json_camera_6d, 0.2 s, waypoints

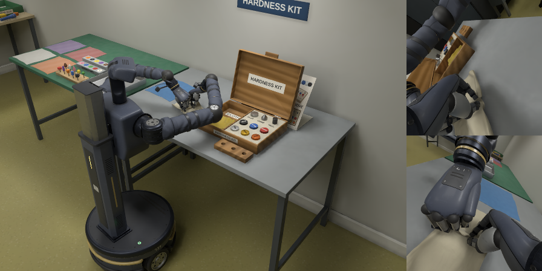R -64 -182 2304, -15 90 42, -69 -39 61, 0, tips 16 36 125, 17 51 126, 6 44 66, -9 40 59, -21 40 53. L -114 -155 2263, 17 74 65, -69 -38 61, 0, tips 15 -39 123, 16 -54 124, 7 -45 63, -11 -43 56, -22 -41 51. Base. Camera 1123, -1 -84 -55
{"right": {"position": [-0.064, -0.182, 2.304], "rotation": [-0.710, 0.198, -0.676, -0.689, -0.394, 0.608], "gripper": 0.000, "thumb": [0.016, 0.036, 0.125], "index": [0.017, 0.051, 0.126], "middle": [0.006, 0.044, 0.066], "ring": [-0.009, 0.040, 0.059], "little": [-0.021, 0.040, 0.053]}, "left": {"position": [-0.114, -0.155, 2.263], "rotation": [-0.701, 0.552, -0.451, -0.693, -0.378, 0.614], "gripper": 0.000, "thumb": [0.015, -0.039, 0.123], "index": [0.016, -0.054, 0.124], "middle": [0.007, -0.045, 0.063], "ring": [-0.011, -0.043, 0.056], "little": [-0.022, -0.041, 0.051]}, "base": [0.000, 0.000, 0.000]}

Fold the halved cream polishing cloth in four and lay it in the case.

{"right": {"position": [-0.064, -0.185, 2.303], "rotation": [-0.709, 0.197, -0.677, -0.689, -0.393, 0.608], "gripper": 0.000, "thumb": [0.018, 0.061, 0.115], "index": [0.022, 0.028, 0.115], "middle": [0.006, 0.044, 0.063], "ring": [-0.010, 0.041, 0.057], "little": [-0.021, 0.040, 0.053]}, "left": {"position": [-0.114, -0.157, 2.262], "rotation": [-0.701, 0.551, -0.453, -0.693, -0.378, 0.614], "gripper": 0.000, "thumb": [0.018, -0.057, 0.116], "index": [0.019, -0.039, 0.118], "middle": [0.007, -0.045, 0.063], "ring": [-0.011, -0.043, 0.055], "little": [-0.022, -0.041, 0.051]}, "base": [0.000, 0.000, 0.000]}
